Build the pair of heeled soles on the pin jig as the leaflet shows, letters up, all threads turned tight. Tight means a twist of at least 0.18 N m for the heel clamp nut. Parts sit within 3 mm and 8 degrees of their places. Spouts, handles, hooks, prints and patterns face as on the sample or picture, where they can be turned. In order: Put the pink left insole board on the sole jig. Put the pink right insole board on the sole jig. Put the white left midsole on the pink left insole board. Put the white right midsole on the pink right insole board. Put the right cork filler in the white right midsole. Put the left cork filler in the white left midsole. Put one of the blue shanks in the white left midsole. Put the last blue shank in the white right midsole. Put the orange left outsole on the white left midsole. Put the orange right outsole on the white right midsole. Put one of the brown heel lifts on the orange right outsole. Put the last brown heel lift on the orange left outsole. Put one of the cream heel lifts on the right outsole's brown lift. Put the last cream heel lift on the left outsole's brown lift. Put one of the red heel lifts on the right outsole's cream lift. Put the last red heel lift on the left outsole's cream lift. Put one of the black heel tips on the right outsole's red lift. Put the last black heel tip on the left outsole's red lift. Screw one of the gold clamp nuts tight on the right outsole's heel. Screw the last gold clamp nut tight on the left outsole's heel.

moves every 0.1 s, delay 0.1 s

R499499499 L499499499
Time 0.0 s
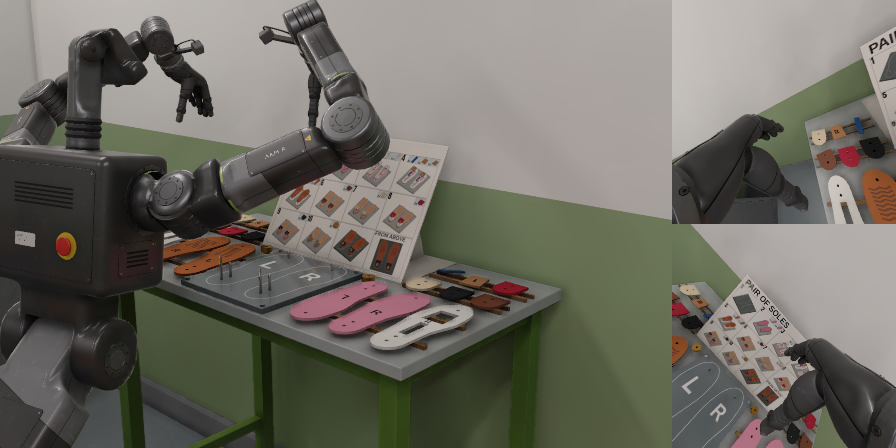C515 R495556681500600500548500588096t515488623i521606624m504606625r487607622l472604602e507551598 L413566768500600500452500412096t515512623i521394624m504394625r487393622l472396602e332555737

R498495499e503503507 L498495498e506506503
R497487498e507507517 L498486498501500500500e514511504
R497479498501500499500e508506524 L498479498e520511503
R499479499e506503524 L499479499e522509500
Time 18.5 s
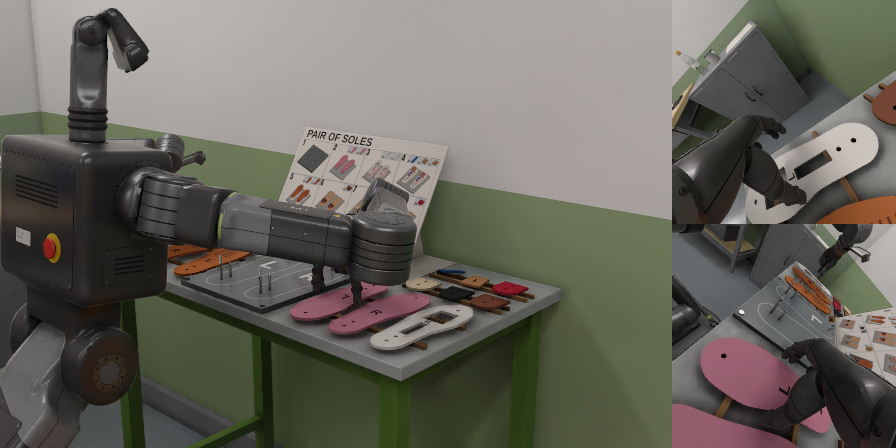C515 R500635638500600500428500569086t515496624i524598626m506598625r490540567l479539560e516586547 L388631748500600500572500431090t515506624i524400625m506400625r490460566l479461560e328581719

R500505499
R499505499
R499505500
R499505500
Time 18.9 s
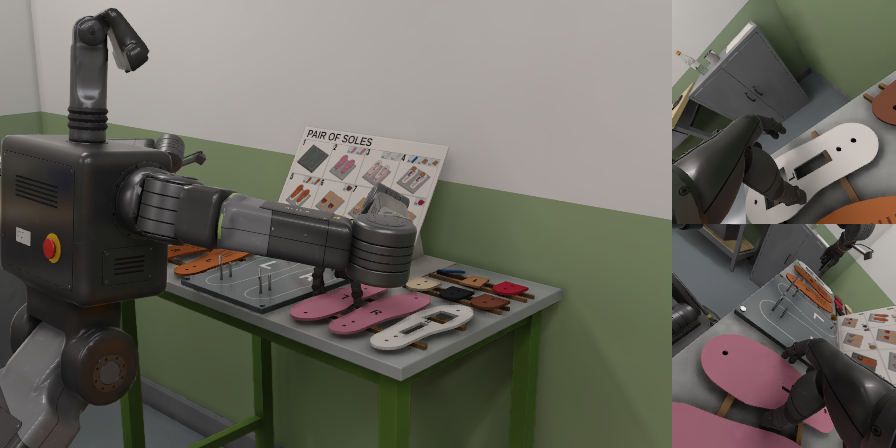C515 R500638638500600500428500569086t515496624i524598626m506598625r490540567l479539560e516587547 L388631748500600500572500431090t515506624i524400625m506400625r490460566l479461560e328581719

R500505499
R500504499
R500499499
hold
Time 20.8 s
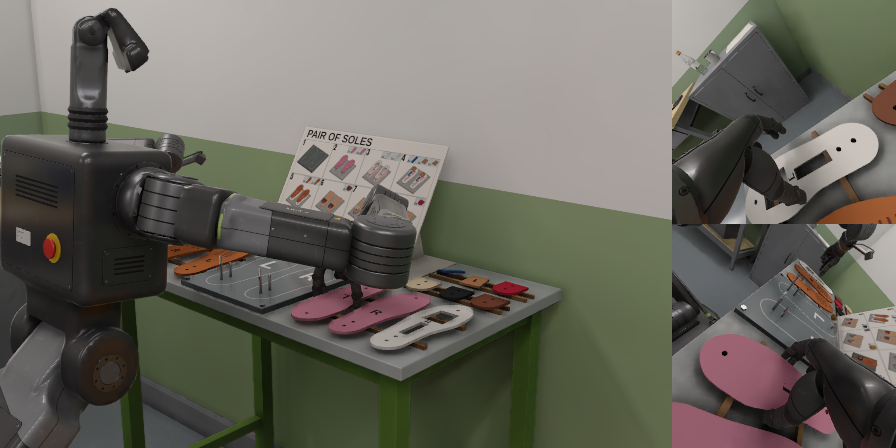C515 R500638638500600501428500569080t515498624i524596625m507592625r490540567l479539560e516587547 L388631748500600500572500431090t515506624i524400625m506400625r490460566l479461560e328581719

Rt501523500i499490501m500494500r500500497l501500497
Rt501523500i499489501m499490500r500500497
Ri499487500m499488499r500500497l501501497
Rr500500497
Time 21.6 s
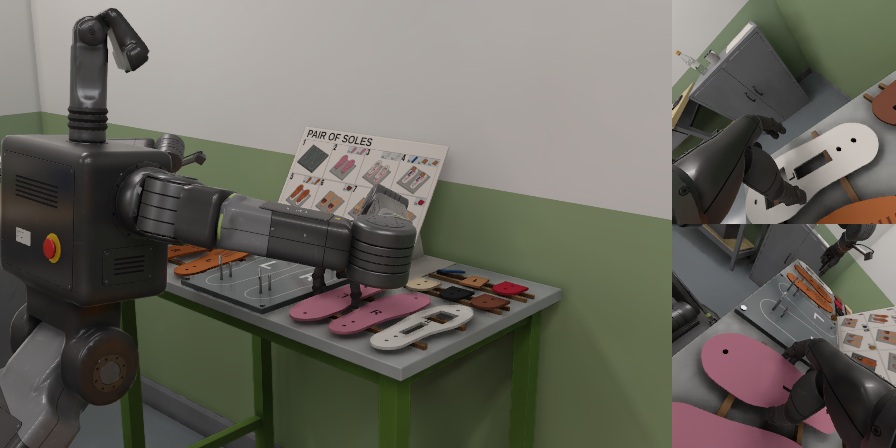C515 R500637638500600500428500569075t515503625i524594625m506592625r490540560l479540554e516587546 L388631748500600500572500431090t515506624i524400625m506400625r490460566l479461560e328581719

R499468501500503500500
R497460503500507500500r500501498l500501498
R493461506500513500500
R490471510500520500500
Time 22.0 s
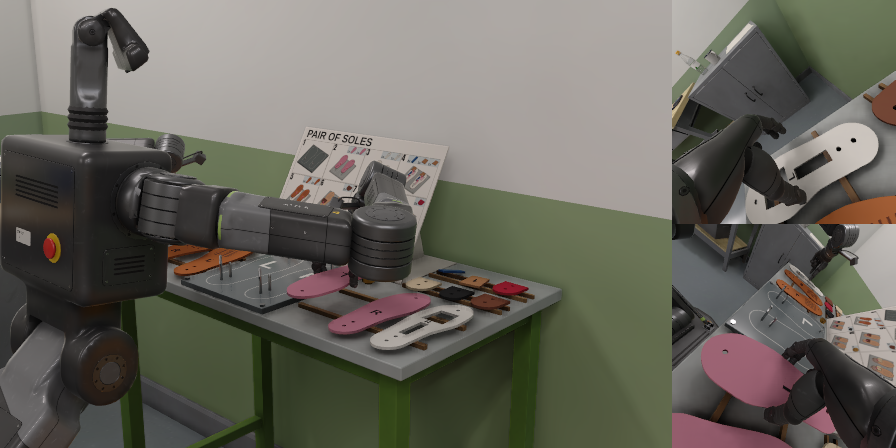C515 R499623639501600500435500576075t515503625i524594626m506592625r490541557l478541552e516582546 L388631748500600500572500431090t515506624i524400625m506400625r490460566l479461560e328581719

R486484514500528500500r499501499l500501499
R484493517500533500500e501491504
R482498519501536501500e502492508
R482498519501536501500t500522499r500502499
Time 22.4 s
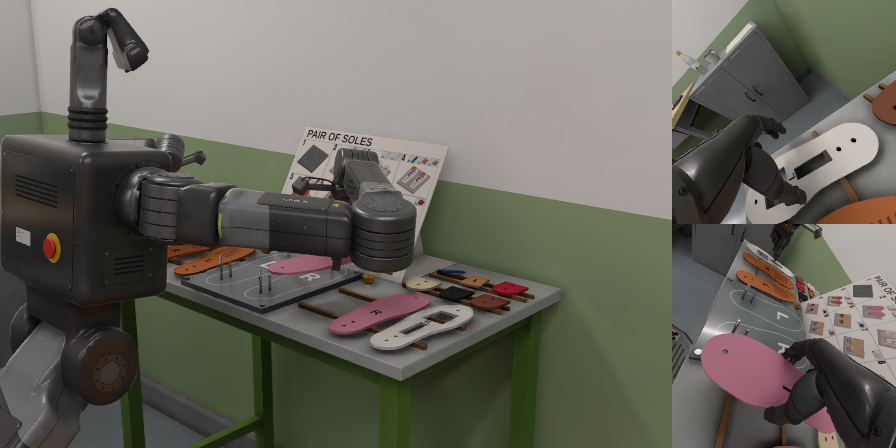C515 R494619645501600500466501594075t515503625i524594626m506592625r490542557l478541551e516580547 L388631748500600500572500431090t515506624i524400625m506400625r490460566l479461560e328581719

R481499519500537500500
R482498519500537500500
R483499520501537500500
R483499520501537500500
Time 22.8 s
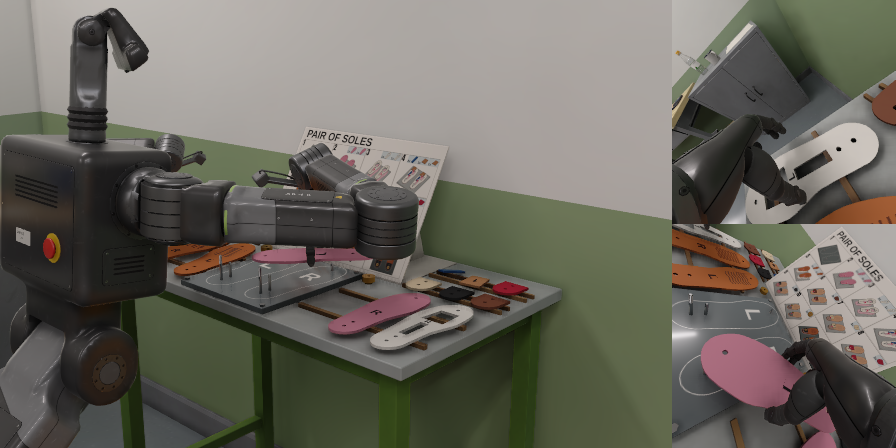C515 R486620654500600500521500598075t515503624i524594626m506592625r490543556l478542551e518579560 L388631748500600500572500431090t515506624i524400625m506400625r490460566l479461560e328581719

R483498520501537500500
R482498519501537500500e494497562
R482499519500537500500e488496566
R482499519500537500500e484492564
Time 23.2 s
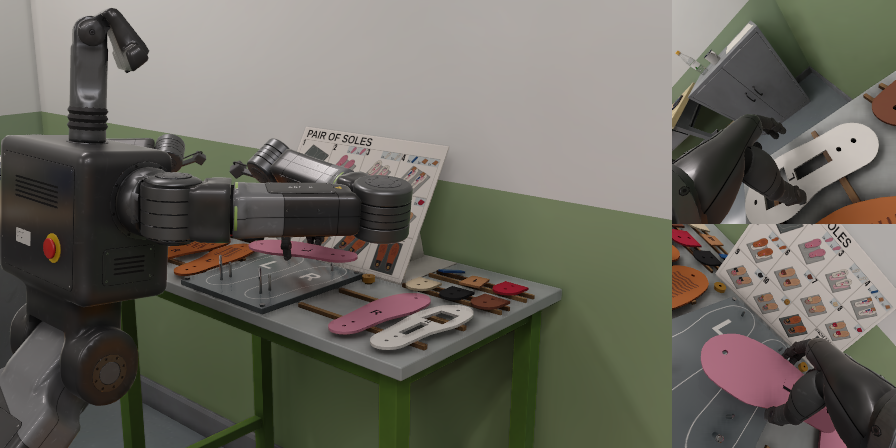C515 R480619661500600501561499579075t515503624i524594626m506592625r490543556l478542551e518579578 L388631748500600500572500431090t515506624i524400625m506400625r490460566l479461560e328581719

R482499519500537500500e478481563
R483499518500536500500e474470557
R483498518500537500500e470466553
R484498518500537500500e466466548
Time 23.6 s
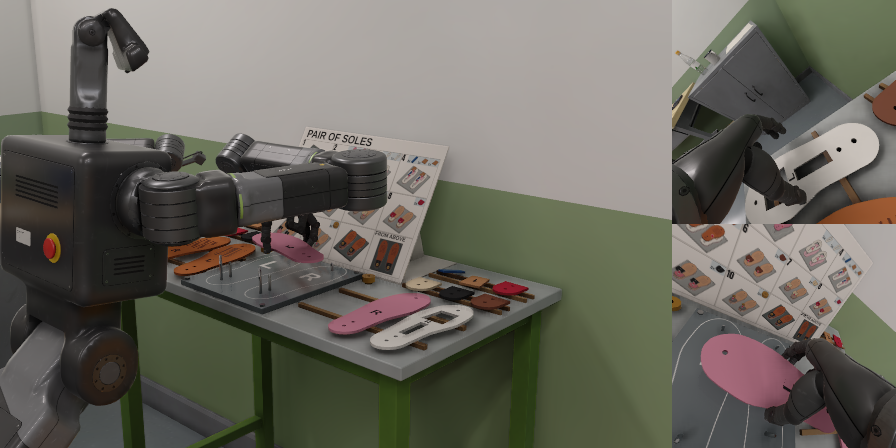C515 R473619670500600500594500534075t515503624i524594626m506592625r490543556l478542551e506568608 L388631748500600500572500431090t515506624i524400625m506400625r490460566l479461560e328581719

R483499518500536500500e462467544
R483499519501536500500e459470540
R483498518501537500500t502521500i499488501m500490500e457474536
R484498518501537500500e462497533
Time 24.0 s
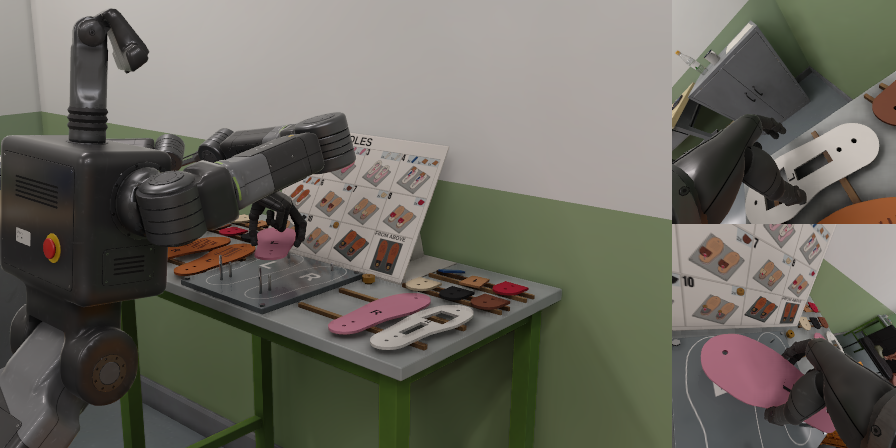C515 R467620677501600500600499490075t515503624i524594626m506592625r490543556l478542551e495559620 L388631748500600500572500431090t515506624i524400625m506400625r490460566l479461560e328581719

R484498518501536500500e466512530
R484500517500533501500e467509525
R487501515501528501500e468500521
R490502511501522500500e474499515
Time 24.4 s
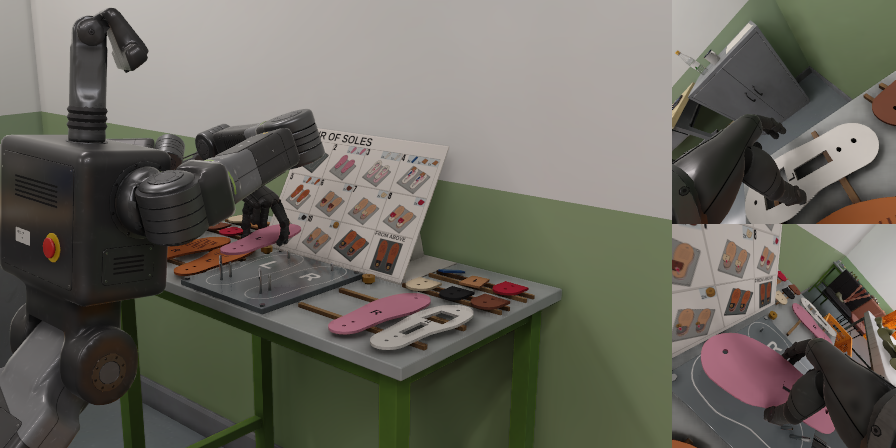C515 R460620685500600500584500445075t515502625i524594626m506592626r490543556l478542551e481559632 L388631748500600500572500431090t515506624i524400625m506400625r490460566l479461560e328581719

R494504506501514500500
R497505502500508500500
R499504500
hold
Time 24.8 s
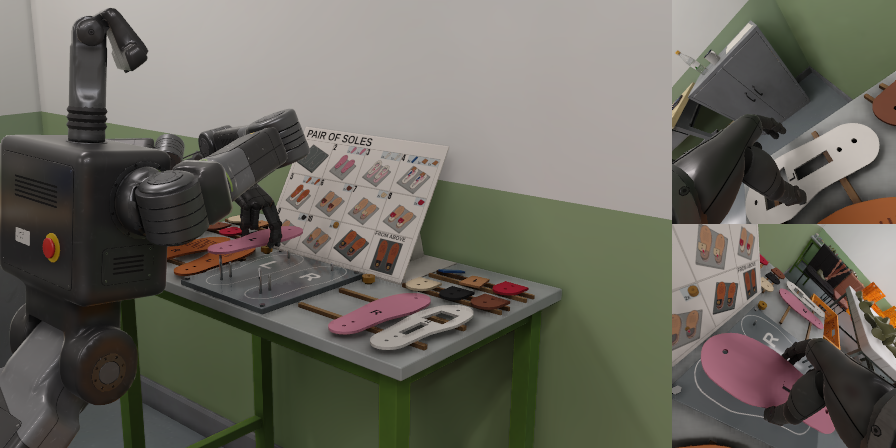C515 R458622687500600500572500431075t515502625i524594626m506592626r490543556l478542551e474560637 L388631748500600500572500431090t515506624i524400625m506400625r490460566l479461560e328581719

R500499499
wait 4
R501499498
hold
hold
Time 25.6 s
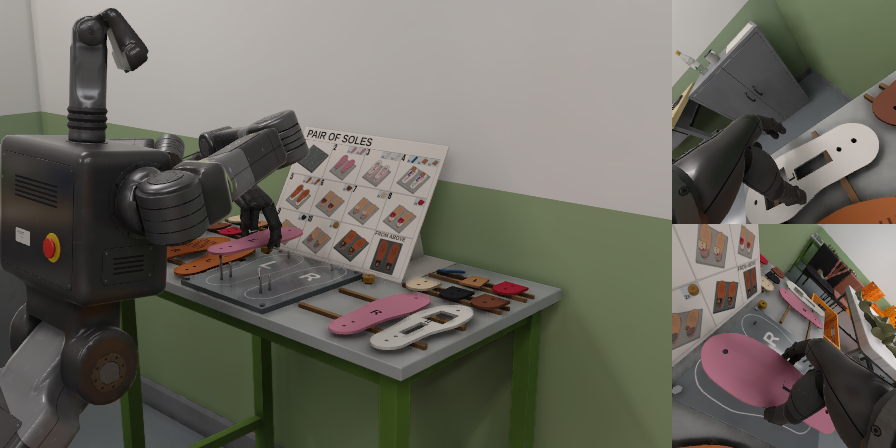C515 R458622688500600500572500431075t515502625i524594626m506592626r490543556l478542551e473560637 L388631748500600500572500431090t515506624i524400625m506400625r490460566l479461560e328581719

hold
R498500499
R497502500t500522499
R497503500
R499503499
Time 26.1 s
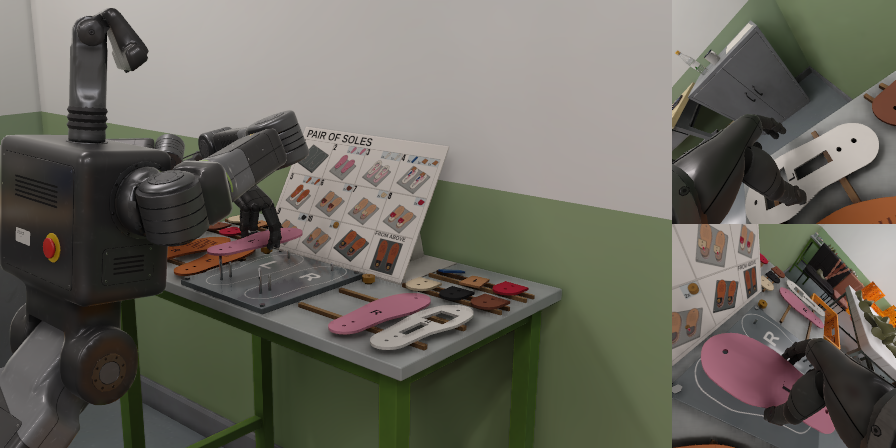C515 R457623688500600500572500431075t515502625i524594626m506592626r490543556l478542551e473561637 L388631748500600500572500431090t515506624i524400625m506400625r490460566l479461560e328581719

R500503499
R501504499
R500505499
R500505498
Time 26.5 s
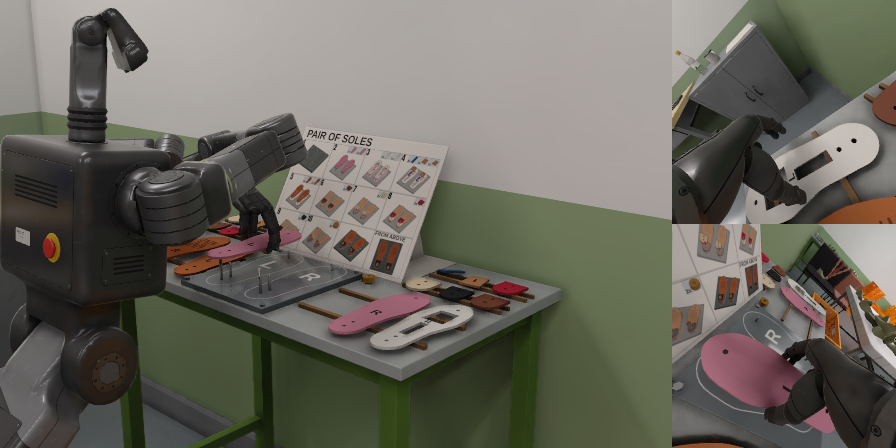C515 R457624688500600500572500431075t515503625i524594626m506592626r490543556l478542551e473562638 L388631748500600500572500431090t515506624i524400625m506400625r490460566l479461560e328581719

R500503498e500507501
hold
hold
hold
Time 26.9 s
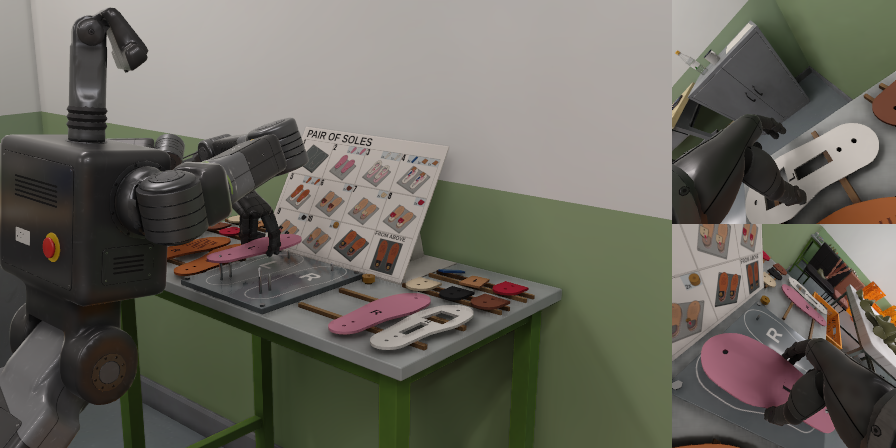C515 R457626688500600500572500431075t515503625i524594626m506592626r490543556l478542551e473564638 L388631748500600500572500431090t515506624i524400625m506400625r490460566l479461560e328581719

R500500499500500499500
R500502499
R499506499
R499509499
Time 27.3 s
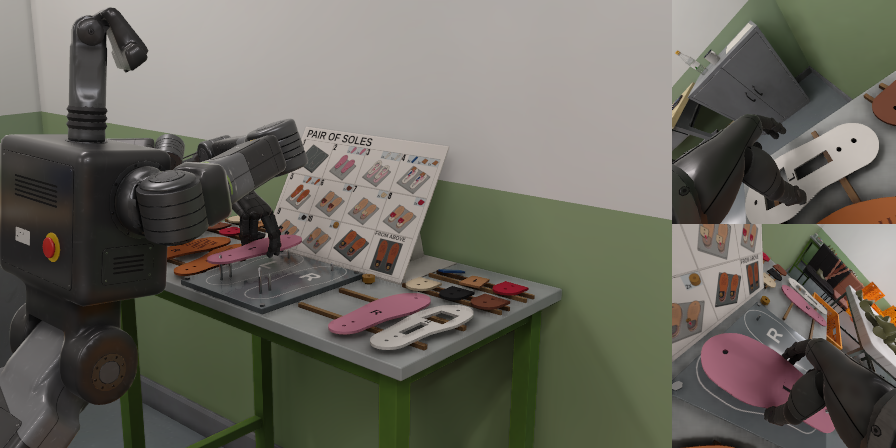C515 R457627688501600500572499431075t515503625i524594626m506592626r490543556l478542551e473565638 L388631748500600500572500431090t515506624i524400625m506400625r490460566l479461560e328581719

R500514498
R500516498e500518502
R500515498
R500512499
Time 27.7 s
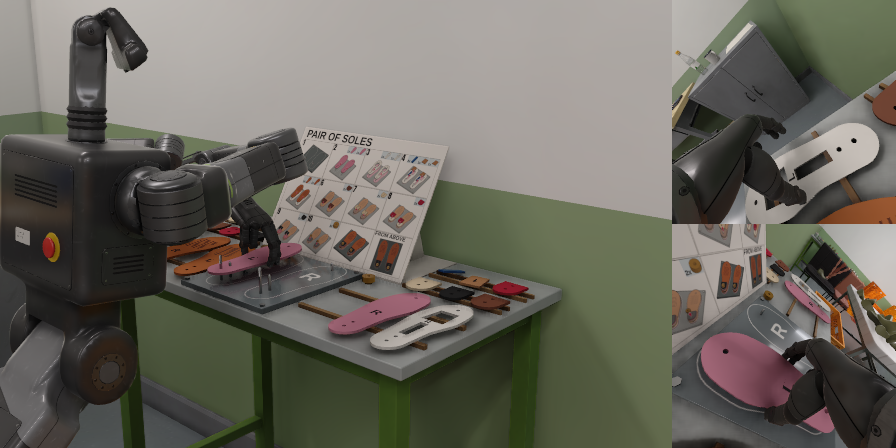C515 R457634688501600500572499431075t515503625i524594626m506592626r490543556l478542551e473570638 L388631748500600500572500431090t515506624i524400625m506400625r490460566l479461560e328581719

R500506499
hold
R500499498
hold
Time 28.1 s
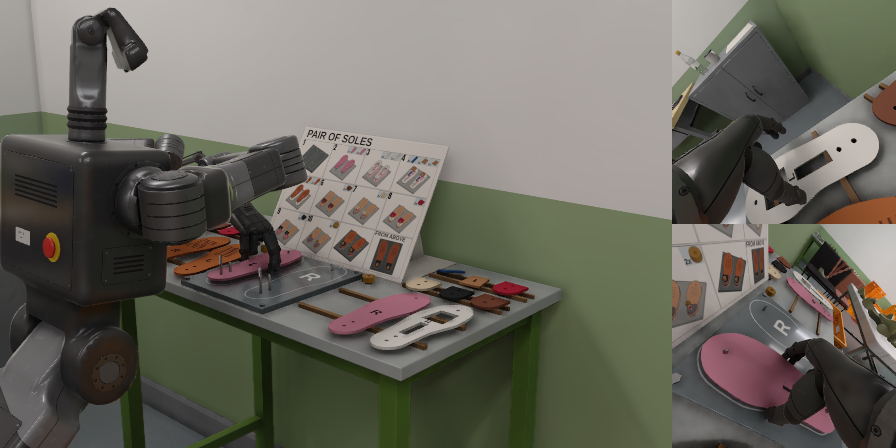C515 R457636688501600500572499431075t515503625i524594626m506592626r490543556l478542551e473572639 L388631748500600500572500431090t515506624i524400625m506400625r490460566l479461560e328581719

hold
R500499499t501511501i499494501m500495500
Rt499500500i500499500m500499500
Rt500499500i500501500m500501500
Rt500499500i500502500m500502500
Rt500499500i500503500m500503500
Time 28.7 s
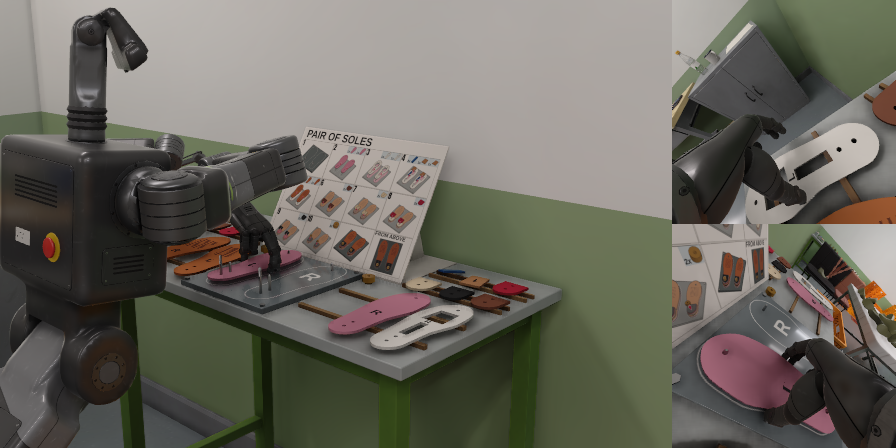C515 R457636688501600500572499431079t515500624i524595626m506593626r490543556l478542551e473572639 L388631748500600500572500431090t515506624i524400625m506400625r490460566l479461560e328581719

Rt500498500i500503500m500503500
Rt500497500m500504500
Ri500499500
Ri500499500
hold
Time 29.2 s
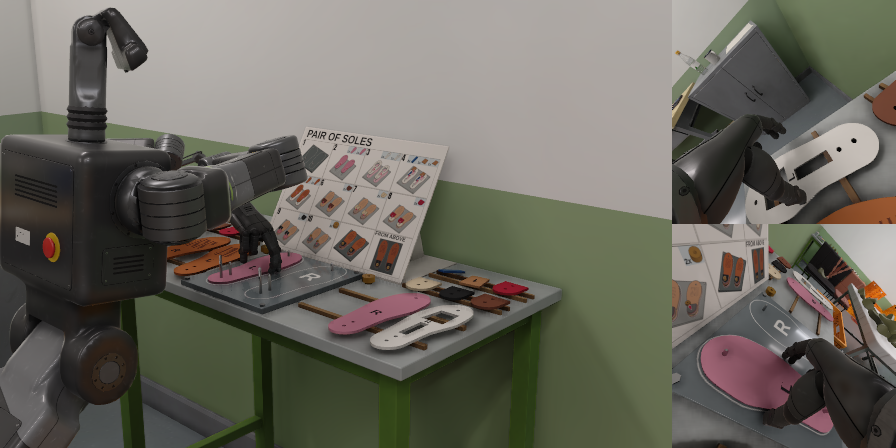C515 R457636688501600500572499431086t515497624i524597626m506598626r490543556l478542551e473572639 L388631748500600500572500431090t515506624i524400625m506400625r490460566l479461560e328581719

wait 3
Rt500499500r500500503l500499501
R500495499i500501500r500499504l501498505
R500489499r500497507l500499504
R501479497500498500500t501498500i500501500m500501500r500498504l500499503e501485499
R503467495500496500500i500501500l501498503e503473496
